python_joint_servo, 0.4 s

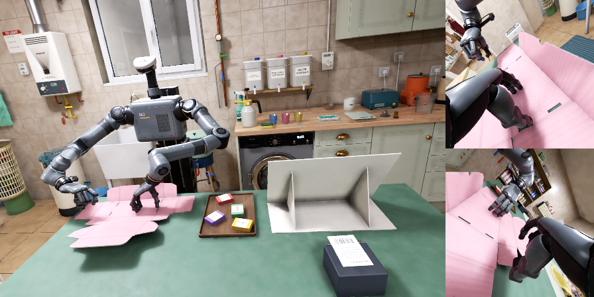R joints 32 54 -29 93 108 -51 -68, 629 -167 68, 31 34 -89, 16 90 40, 27, tips 18 17 107, 27 76 109, 6 44 75, -13 40 67. L joints 48 46 -51 98 87 -65 -39, 554 62 20, 0 2 -100, -4 100 2, 65, tips 17 -6 124, 27 -87 125, 6 -88 124, -16 -87 121. Torso joints 660. Base. Camera 1473 547 614, -93 -12 -35, -9 99 -10
right.servo_j([0.567, 0.947, -0.498, 1.619, 1.879, -0.899, -1.178])
right.gripper.move(0.027)
right.move_thumb(0.018, 0.017, 0.107)
right.move_index(0.027, 0.076, 0.109)
right.move_middle(0.006, 0.044, 0.075)
right.move_ring(-0.013, 0.040, 0.067)
left.servo_j([0.830, 0.806, -0.884, 1.716, 1.518, -1.130, -0.685])
left.gripper.move(0.065)
left.move_thumb(0.017, -0.006, 0.124)
left.move_index(0.027, -0.087, 0.125)
left.move_middle(0.006, -0.088, 0.124)
left.move_ring(-0.016, -0.087, 0.121)
torso.move(0.660)
base.move(0.000, 0.000, 0.000)

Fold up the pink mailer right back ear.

right.servo_j([0.628, 0.835, -0.479, 1.429, 1.927, -1.016, -1.455])
right.move_index(0.026, 0.075, 0.109)
right.move_middle(0.006, 0.044, 0.074)
right.move_ring(-0.013, 0.041, 0.067)
left.servo_j([0.835, 0.796, -0.899, 1.701, 1.512, -1.140, -0.685])
left.gripper.move(0.066)
left.move_middle(0.006, -0.090, 0.126)
